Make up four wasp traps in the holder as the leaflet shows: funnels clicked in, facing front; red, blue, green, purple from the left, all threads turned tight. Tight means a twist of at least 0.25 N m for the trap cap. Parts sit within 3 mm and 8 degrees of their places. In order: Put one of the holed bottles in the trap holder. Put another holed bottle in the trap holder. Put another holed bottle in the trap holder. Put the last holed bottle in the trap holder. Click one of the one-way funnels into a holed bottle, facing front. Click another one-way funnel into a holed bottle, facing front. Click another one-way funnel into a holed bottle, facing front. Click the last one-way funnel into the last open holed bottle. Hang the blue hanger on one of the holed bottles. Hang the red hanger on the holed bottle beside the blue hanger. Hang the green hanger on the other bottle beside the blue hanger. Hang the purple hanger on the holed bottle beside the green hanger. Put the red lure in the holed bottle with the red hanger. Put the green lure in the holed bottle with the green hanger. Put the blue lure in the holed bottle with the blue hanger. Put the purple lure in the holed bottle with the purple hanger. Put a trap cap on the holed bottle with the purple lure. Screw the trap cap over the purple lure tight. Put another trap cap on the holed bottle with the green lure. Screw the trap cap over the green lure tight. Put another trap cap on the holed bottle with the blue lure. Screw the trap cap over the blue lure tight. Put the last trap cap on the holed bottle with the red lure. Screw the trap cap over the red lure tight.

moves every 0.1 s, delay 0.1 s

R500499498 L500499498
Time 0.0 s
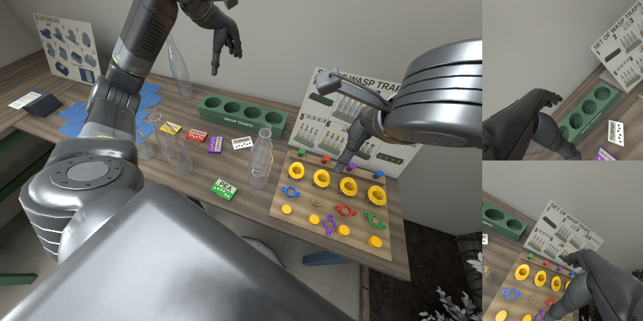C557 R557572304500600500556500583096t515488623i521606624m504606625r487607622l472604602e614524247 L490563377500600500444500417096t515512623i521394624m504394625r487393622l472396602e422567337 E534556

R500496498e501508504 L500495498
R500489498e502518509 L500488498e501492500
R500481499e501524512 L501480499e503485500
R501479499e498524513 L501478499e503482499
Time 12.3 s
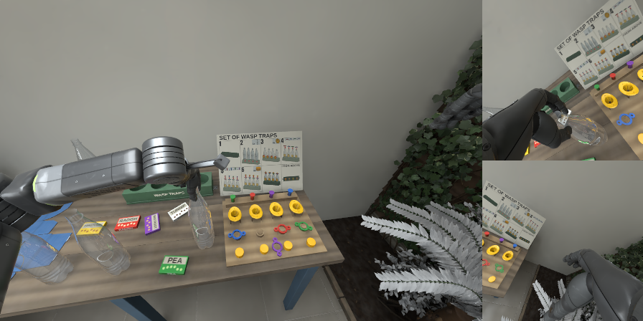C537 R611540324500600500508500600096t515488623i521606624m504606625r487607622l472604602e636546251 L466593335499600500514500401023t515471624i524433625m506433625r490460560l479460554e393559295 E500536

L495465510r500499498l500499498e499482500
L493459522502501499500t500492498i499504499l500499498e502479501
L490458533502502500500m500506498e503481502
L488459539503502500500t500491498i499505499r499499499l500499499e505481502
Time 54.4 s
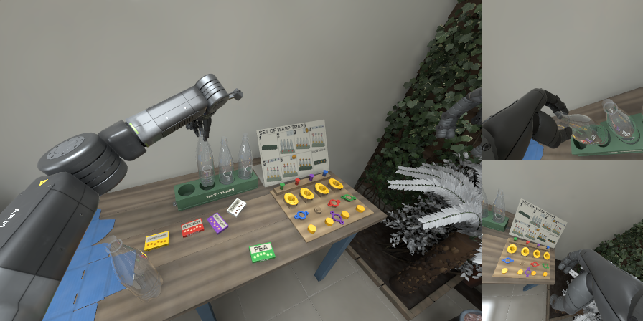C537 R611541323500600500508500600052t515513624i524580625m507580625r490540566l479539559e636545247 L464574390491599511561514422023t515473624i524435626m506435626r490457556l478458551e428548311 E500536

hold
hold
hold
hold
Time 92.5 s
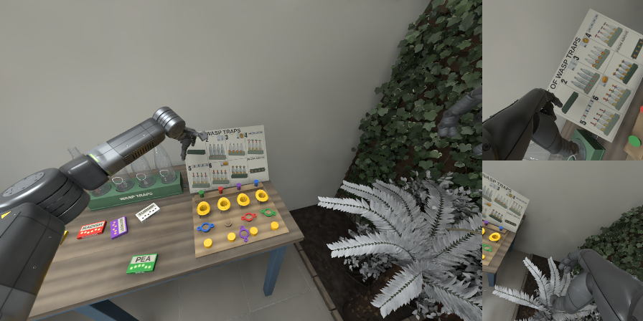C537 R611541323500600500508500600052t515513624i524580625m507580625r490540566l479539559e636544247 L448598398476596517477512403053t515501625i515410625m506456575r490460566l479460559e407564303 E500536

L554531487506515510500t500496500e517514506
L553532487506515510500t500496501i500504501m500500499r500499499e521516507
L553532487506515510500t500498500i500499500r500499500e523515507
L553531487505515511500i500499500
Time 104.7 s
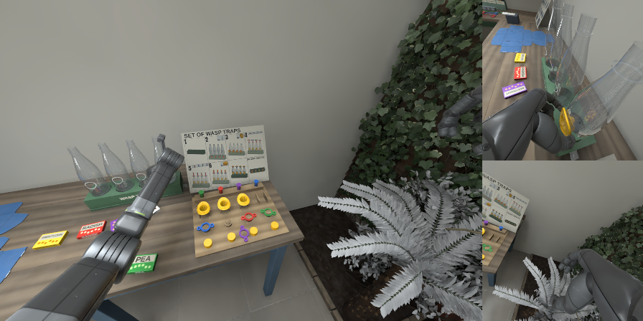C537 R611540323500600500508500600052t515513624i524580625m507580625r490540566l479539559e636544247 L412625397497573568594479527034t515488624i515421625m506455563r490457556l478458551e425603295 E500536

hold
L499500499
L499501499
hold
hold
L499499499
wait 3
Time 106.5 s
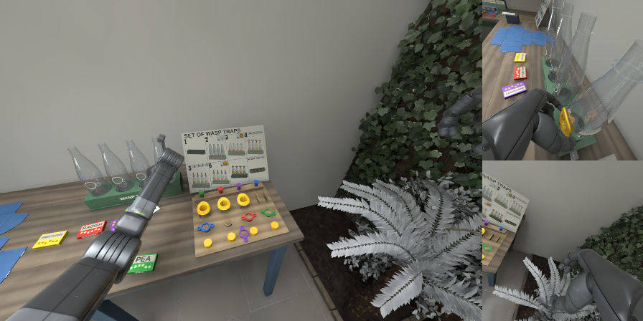C537 R611540323500600500508500600052t515513624i524580625m507580625r490540566l479539559e636544247 L412626397497573568594479527038t515491624i515419625m506455563r490457556l478458551e425603295 E500536

Lt500504500m500500506r500502506l501502505
Lm500500506r500502504l500502504
Lm500500506r500503504l501502504
L500499497m500501505r500502504l501502503
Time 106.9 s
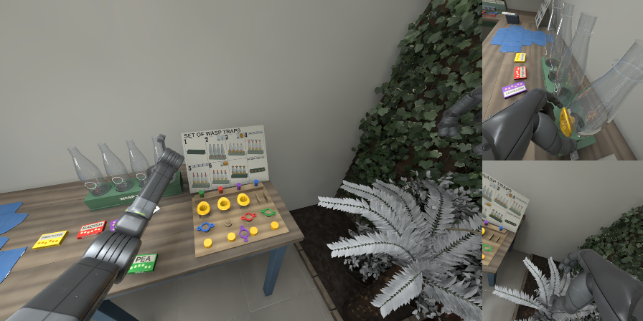C537 R611540323500600500508500600052t515513624i524580625m507580625r490540566l479539559e636544247 L412626397497573568594479527046t515495624i515412625m506456569r490459560l478460555e425603295 E500536

L501499492
L502499489499500502500t500495500i500505500m500500502r500499504l500500503
L502499489497500507500
L503500492495500512500t500495500i500505500l500499502
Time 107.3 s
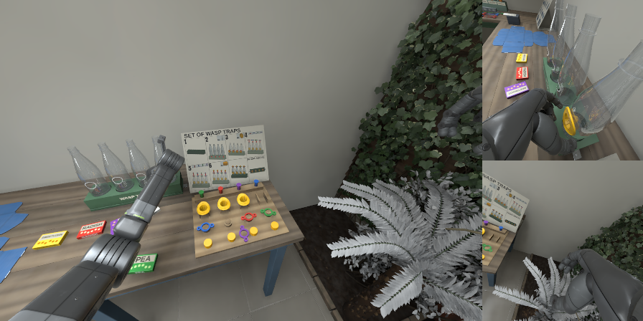C537 R611540323500600500508500600052t515513624i524580625m507580625r490540566l479539559e636544247 L413626394496573568594480527042t515493624i515414625m506456574r490460565l479462558e425605294 E500536

L503501494494500515500t500496500i500504500
L502500496495499513500t500496500i500505500
L501500497497499508500t501481498i502519498m500500498r500500498l500500498
Lt500498500i500501500m500501500r500501500l501500500
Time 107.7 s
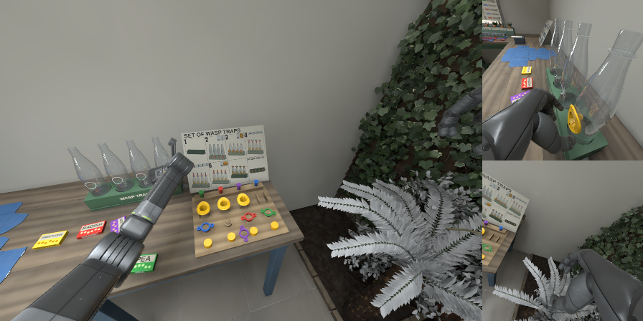C537 R611540323500600500508500600052t515513624i524580625m507580625r490540566l479539559e636544247 L414626392483576562596499528034t515487624i515421625m506456574r490459566l479461560e426605294 E500536

Lt500503500m500500501
Lt499501501i499499501m500500501r500500501l500500501
Lt500495500i500507500
Lt501478496i502523495m500500498r500499498l500499498
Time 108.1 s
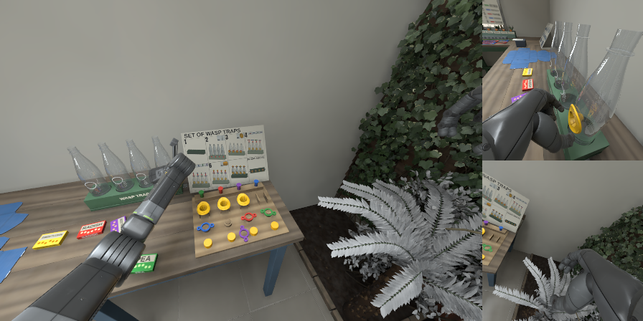C537 R611540323500600500508500600052t515513624i524580625m507580625r490540566l479539559e636544247 L414626392482576562596500528027t515483624i515424626m506457574r490460566l479461560e427605294 E500536

Lt500498500i500501500m500499500r500499500l501500500
Lm500500501r500500501
Ll500500501
hold
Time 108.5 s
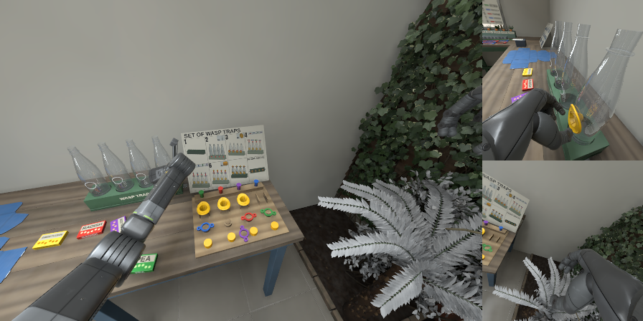C537 R611540323500600500508500600052t515513624i524580625m507580625r490540566l479539559e636544247 L414626392482576562596500528019t515477624i515429625m506456574r490460566l479461560e427605294 E500536

hold
L498498501499501499500
L498497503
L497496505
L498496505
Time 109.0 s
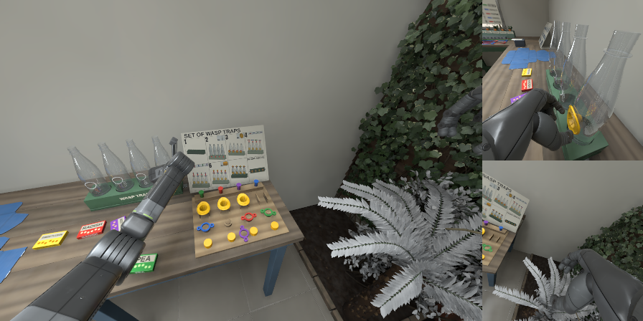C537 R611540323500600500508500600052t515513624i524580625m507580625r490540566l479539559e636544247 L413626393483577562596500527022t515479624i515428626m506457575r490460566l479461560e427604295 E500536

L498496505
L498496505
L498495504
L498496504
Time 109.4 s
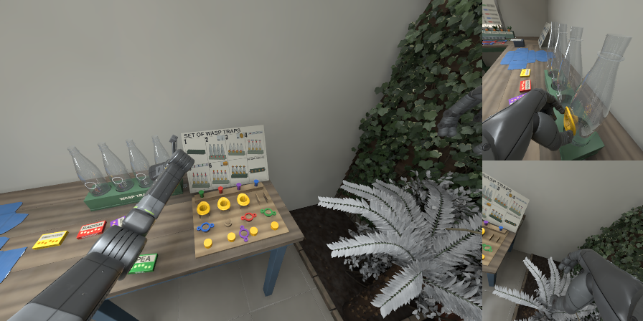C537 R611540323500600500508500600052t515513624i524580625m507580625r490540566l479539559e636544247 L413625395483577562596500527022t515479624i515428626m506457575r490460566l479461560e428602297 E500536

L498496504
L498496505
hold
hold
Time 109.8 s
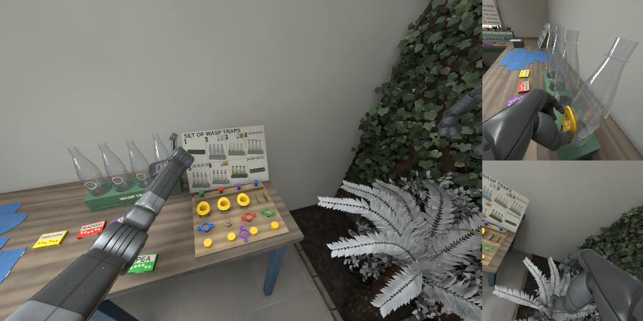C537 R611540323500600500508500600052t515513624i524580625m507580625r490540566l479539559e636544247 L413623397483577562596500527022t515479624i515428626m506457575r490460566l479461560e429600298 E500536

hold
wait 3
L498499502
L497499504
L497498506
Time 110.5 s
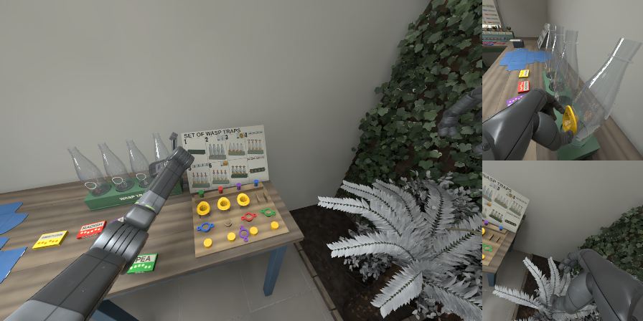C537 R611540323500600500508500600052t515513624i524580625m507580625r490540566l479539559e636544247 L413623397483577561596500527022t515479624i515428626m506457575r490460566l479461560e429600299 E500536

L497498506
L497499506
L497499507t503499500
L497499507t504499500
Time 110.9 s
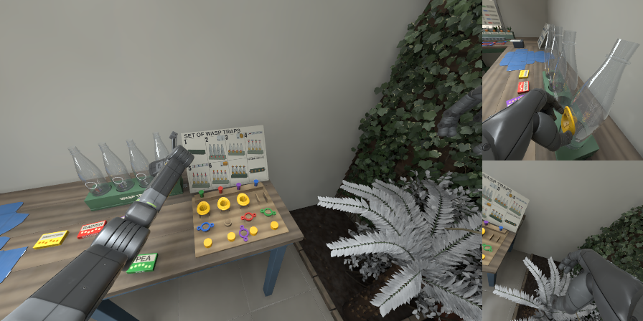C537 R611540323500600500508500600052t515513624i524580625m507580625r490540566l479539559e636544248 L412623399483577561596500528022t512479624i514427625m506457575r490460566l479461560e430598301 E500536

L497499508
L496499509t506500501i502501500
hold
L496499509t507499501
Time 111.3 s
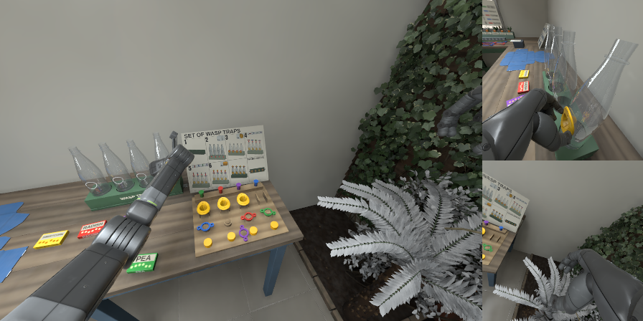C537 R611540323500600500508500600052t515513624i524580625m507580625r490540566l479539559e636544248 L412623400482578561596500528022t511479624i514427625m506457575r490460566l479461560e430597302 E500536

L496500510t508499500
Lt509499500
Lt510499500i503502500
Lt508498500i502502500
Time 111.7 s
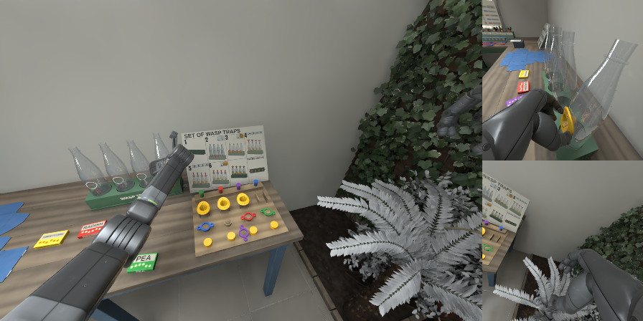C537 R611540323500600500508500600052t515513624i524580625m507580625r490540566l479539559e635544249 L412623400483578561596500528022t511479624i514427625m506457575r490460566l479461560e430597302 E500536

Lt505493499i502507499m500500498r500500498l500500499
Lt505486498i502513498m500500497r500500497l500500497
Lt506479496i504520496m500500497r500500497l501500497
L497500510m500500497r500500497
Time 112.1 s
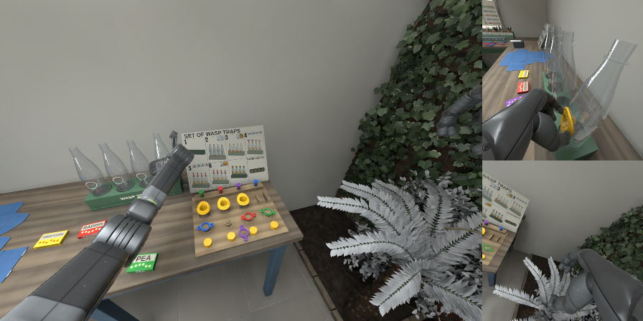C537 R610540323500600500508500600052t515513624i524580625m507580625r490540566l479539559e635544249 L411623400482578561596500528021t510478623i514428625m506457572r490460564l478461558e430596302 E500536

L496500512t506483496i503517496m500500497r500500497l501499498
Lt506487498i503513498m500500497r500500497l501500498
L495500512t506491499i502510499m500500497r500500497l500500498
L495500513t506494499i502507499m500500497r500500497l500500498
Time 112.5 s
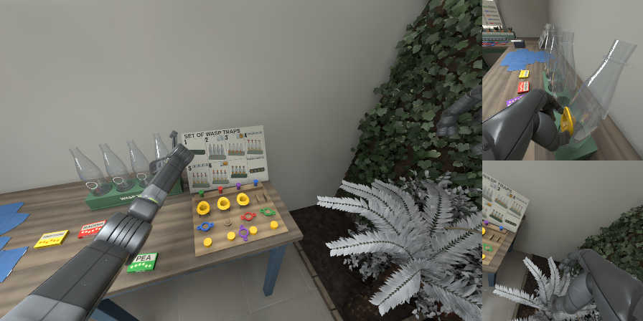C537 R610540323500600500508500600052t515513624i524580625m507580625r490540566l479539559e635544249 L411623401482578560596500529020t509477624i514428625m506456569r490460561l479460555e431596304 E500536

Lt506496500i502505500m500500497l500500498
L496500513m500499498r499499499l500499499
L496500513t507493500i502507500m500499500r499498500
Lt507489499i502511499m500499499r500498499l500499499
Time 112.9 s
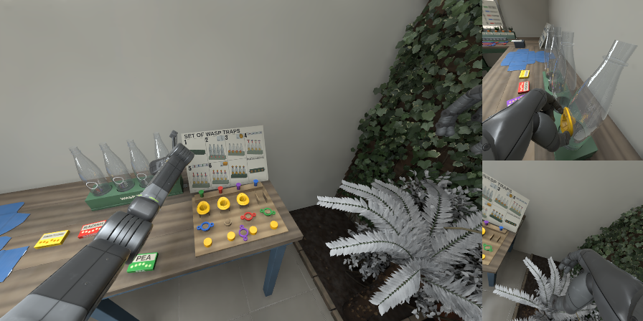C536 R610540323500600500508500600052t515513624i524580625m507580625r490540566l479539559e635544250 L411623401482578560596500529022t509478623i514427625m506456565r490459558l479460553e431595304 E500536

L495500514t507490499
Lt507492499i502509499m500500498r500499498
Lt507493500i502507500
Lt507495500i502506500m500501500
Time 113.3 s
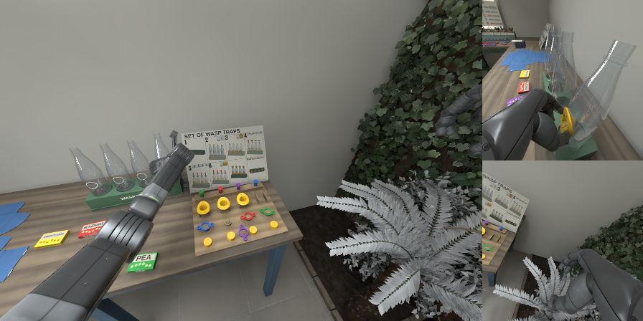C536 R610540324500600500508500600052t515513624i524580625m507580625r490540566l479539559e635544250 L411623402482578560596500529021t508478623i514427625m506455564r490458557l478459552e431595305 E500536

Lt507496500i502505500m500500502r500500501l500500501
Lt507497500i502504500m500500503r500501502l500501502
Lt507498500m500500503r500501503l501501503
L496500513t507496500m500501503r500501503
L497500510t507492500i502508499m500500501r500500501
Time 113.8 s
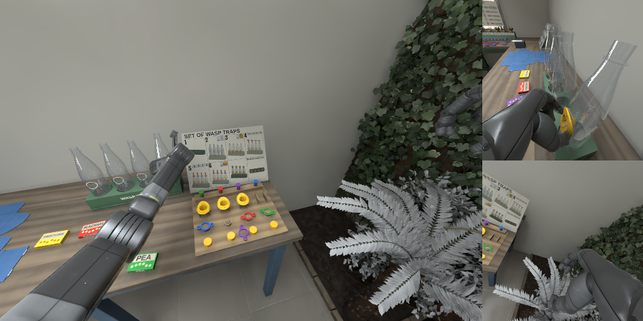C536 R610540324500600500508500600052t515513624i524580625m507580625r490540566l479539559e635543250 L411623402482578560596500529022t508479623i514427625m506456567r490459560l479460554e431595305 E500536

L497501506t507488499i502513498m500500499r500499499l500499499
L498501503t507487498i503514497m500500497r500499497l500500498
L499501500t507489498i503512498m500500497l500499498
L501501497t506491499i502509499m500500497r499499497l500499498
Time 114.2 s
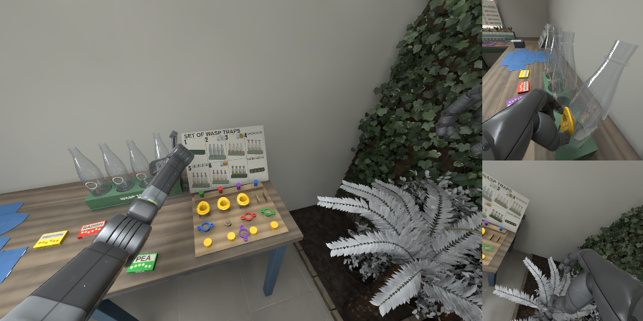C537 R610540323500600500508500600052t515513624i524580625m507580625r490540566l479539559e635543248 L412623400482577561596500529021t510478624i514428625m506456566r490458558l479460553e431596302 E500536

L501501495t505493499i502508499m500499498
L501501494i501507499
L501501494t502495499i500506499m500500501r500500501
L501501494t501496500i500504500m500500502r500501502l501501501
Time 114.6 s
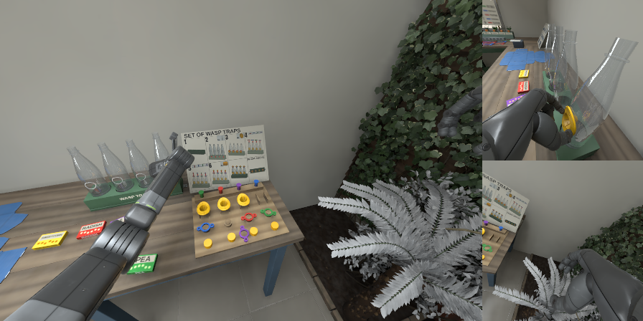C537 R611540323500600500508500600052t515513624i524580625m507580625r490540566l479539559e636544247 L413623397483577561596500528021t514477624i515428625m506455563r489457556l478458552e430600299 E500536

L500501494t501497500i500503500m500501503r500501503l501501502
L500501494t501498500m500501504r500501503l501501503
L500501494i500502500r500501503l500501503
L500501494t501499500m500500503r500501503
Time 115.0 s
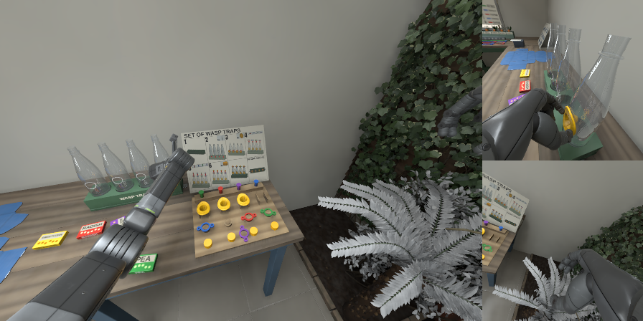C537 R611540323500600500508500600052t515513624i524580625m507580625r490540566l479539559e636544247 L413624395483577562596500527020t514477624i515428625m506457567r490458560l479460554e429601297 E500536

L500501494m500500503l500500502
L500502494t500503500i500498500m500500505r500501505l501501504
L500502494m500500505r500501503l501501503
Lt500502500m500500502r500500502l500500502
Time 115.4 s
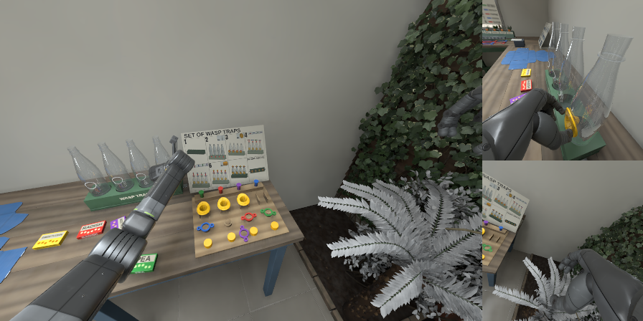C537 R611540323500600500508500600052t515513624i524580625m507580625r490540566l479539559e636544247 L414625393483577562596500527020t515478624i515428625m506457572r490460565l479461558e428603296 E500536

Lm500499501r500500501l500500501
hold
L499497498m500500501
L500489494
L500479491
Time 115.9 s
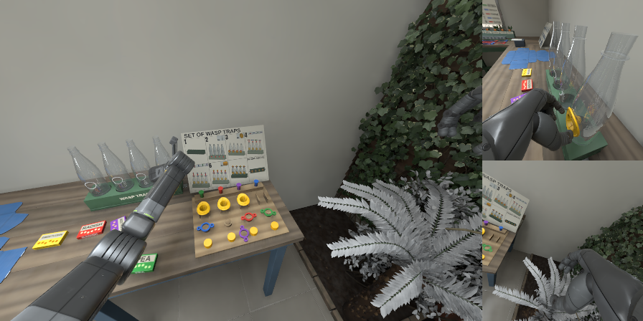C537 R611540323500600500508500600052t515513624i524580625m507580625r490540566l479539559e636544247 L414625393483577562596500527022t515479624i515427625m506456574r490460566l478461560e428604295 E500536

L500468492500500501500
L503463494500502502500t500504500i500496500
L511469491498506506500t500510500i500491500
L518480486496511510500t500515500i500486500
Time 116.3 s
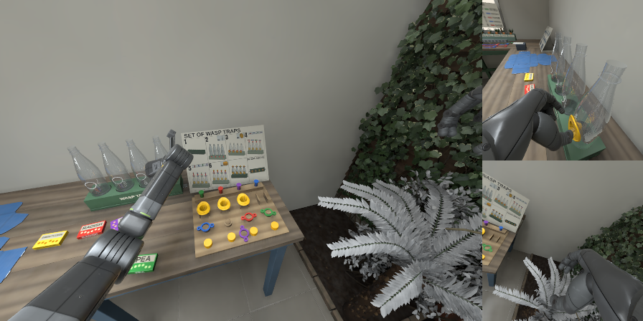C537 R611540323500600500508500600052t515513624i524580625m507580625r490540566l479539559e636544247 L414615390482577562596501527023t515480624i515426625m507457574r490460566l478461560e426603296 E500536

L522491482494514513500t500514500i500486500
L522496481494515514500
L522499481494515514500e488508489
L522499481495515514500
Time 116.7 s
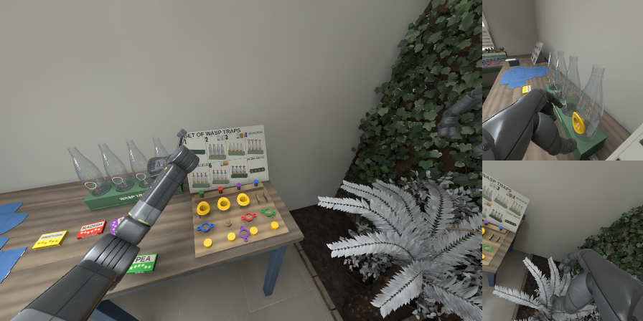C537 R611540323500600500508500600052t515513624i524580625m507580625r490540566l479539559e636544247 L422610384480578560598517510047t515495624i515410626m506457574r490460566l478461560e423606293 E500536

L523499482495515514500
L523500481494515513500
L523500482494514513500
L523500481494515513500
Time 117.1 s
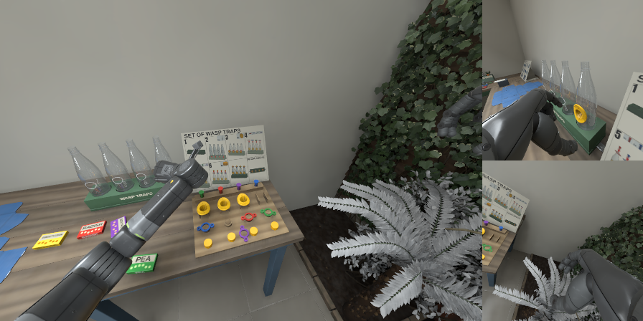C537 R611540323500600500508500600052t515513624i524580625m507580625r490540566l479539559e636544247 L431610378477578558593535489049t515497624i515409626m506457574r490460566l478461560e419608289 E500536

L523499482494515514500
L523499482494515514500e490499496
L523499483495515513500
L523499483495515513500
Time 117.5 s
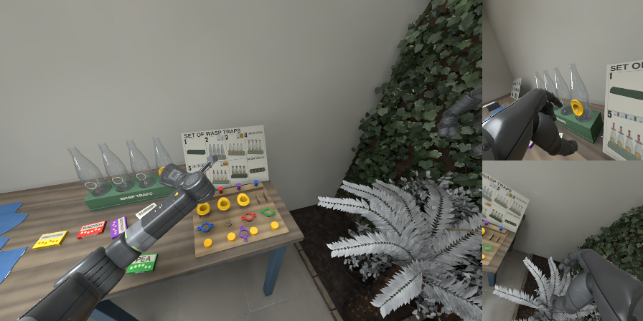C537 R611540323500600500508500600052t515513624i524580625m507580625r490540566l479539559e636544247 L440610371474578557581549469049t515497624i515409626m506457574r490460566l478461560e416610286 E500536

L524499484494515513500
L525500486494514514500
L525500488494514513500
L526499489494515513500
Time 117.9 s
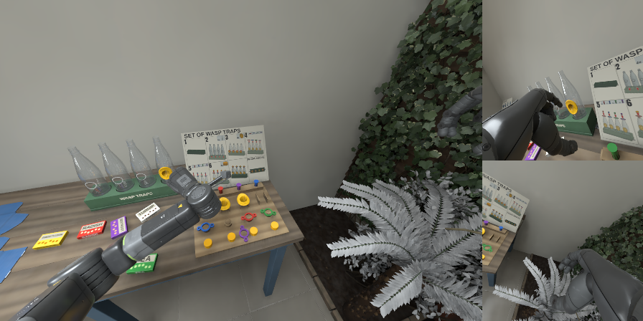C537 R611540323500600500508500600052t515513624i524580625m507580625r490540566l479539559e636544247 L450610365471578556564559451049t515497624i515409626m506457574r490460566l478461560e414609286 E500536

L526499490494515513500e499494506
L527499491495515514500
L527500493495515514500
L528500495494515513500
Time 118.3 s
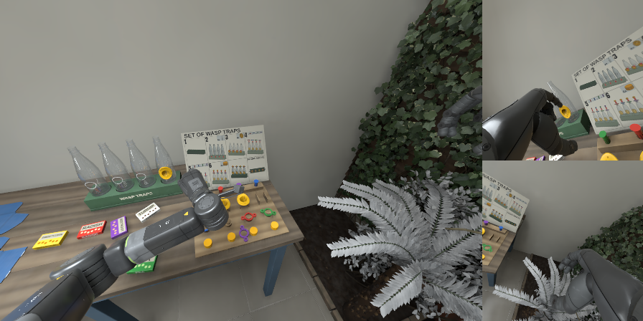C537 R611540323500600500508500600052t515513624i524580625m507580625r490540566l479539559e636544247 L460610361468576556542565436049t515497624i515409626m506457574r490460566l478461560e414607288 E500536

L528501496494515513500
L527503497494515513500
L526505499494515513500e505492509
L524507501494515513500
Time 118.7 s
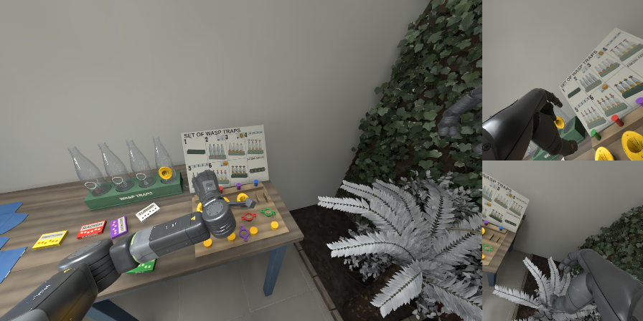C537 R611540323500600500508500600052t515513624i524580625m507580625r490540566l479539559e636544247 L471610359465574557516565425049t515497624i515409626m506457574r490460566l478461560e416606290 E500536

L522509503494515514500
L520512505494515514500
L519514507495515513500
L518516508495515513500
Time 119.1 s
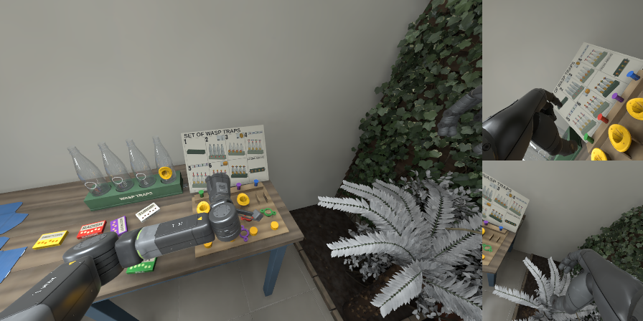C537 R611540323500600500508500600052t515513624i524580625m507580625r490540566l479539559e636544247 L480614361463572558489559420049t515497624i515409626m506457574r490460566l478461560e418603293 E500536

L517518509494515513500
L516519510494515513500
L516520511494515513500e503490507
L515521512494515513500e504490508
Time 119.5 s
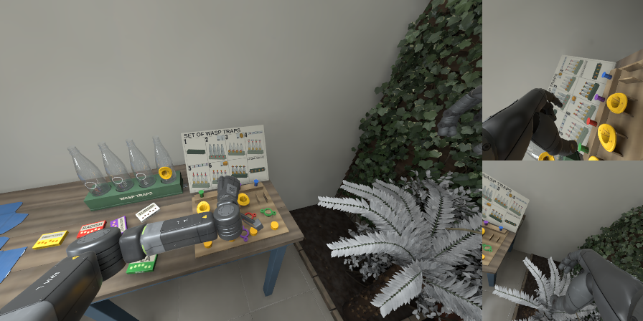C537 R611540323500600500508500600052t515513624i524580625m507580625r490540566l479539559e636544247 L486621364462570560464548420049t515497624i515409626m506457574r490460566l478461560e419601295 E500536

L515520512495515513500e505490508
L515522511494515513500
L515521511494515513500
L514521512494515513500
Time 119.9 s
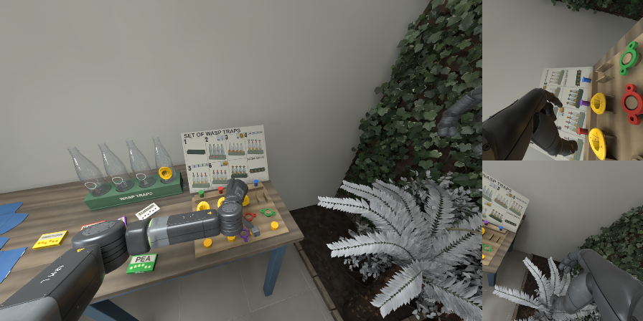C537 R611540323500600500508500600052t515513624i524580625m507580625r490540566l479539559e636544247 L493629369461568563441534427049t515497624i515409626m506457574r490460566l478461560e421597298 E500536

L515520512494515513500
L515520511494515513500
L516520511494515513500
L514520510495514512500
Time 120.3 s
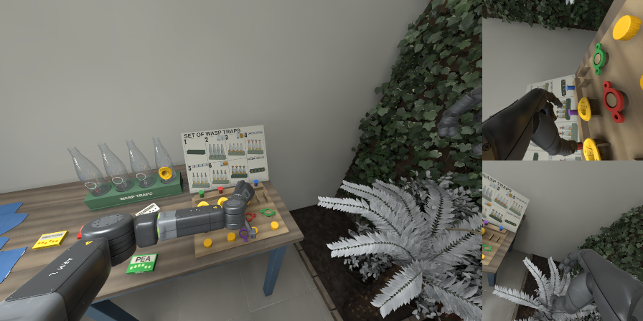C537 R611540323500600500508500600052t515513624i524580625m507580625r490540566l479539559e636544247 L499637374461566565424516438049t515497624i515409626m506457574r490460566l478461560e425594301 E500536

L510514508497511509500
L505508504498507506500
hold
hold
